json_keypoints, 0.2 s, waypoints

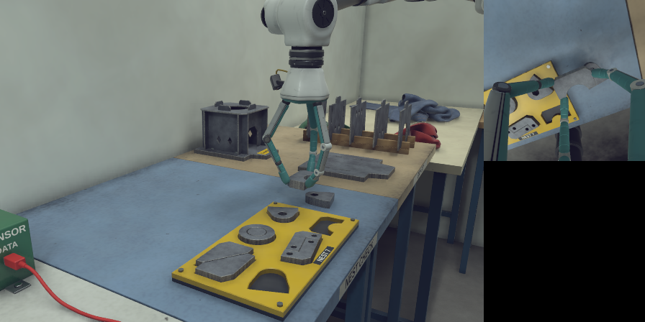R 397 -192 928, 0 0 -100, -85 -52 0, 57, tips 0 -26 199, 50 30 200, -18 10 200. Base. Camera 153 537 1185, 43 -86 -28, -89 -45 0
{"arm": {"points": [397.1, -192.1, 1048.3, 430.2, -171.7, 928.4, 364.5, -211.9, 928.2], "thumb": [0.0, -26.0, 199.2], "index": [50.2, 29.5, 199.9], "middle": [-17.8, 10.3, 200.5]}, "base": [0.0, 0.0, 0.000]}

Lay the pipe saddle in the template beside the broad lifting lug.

{"arm": {"points": [352.0, -139.5, 1045.2, 377.7, -122.9, 925.1, 324.7, -155.9, 925.4], "thumb": [0.0, -13.5, 196.0], "index": [36.0, 20.0, 199.5], "middle": [-4.1, 0.0, 195.6]}, "base": [0.0, -0.2, 0.000]}
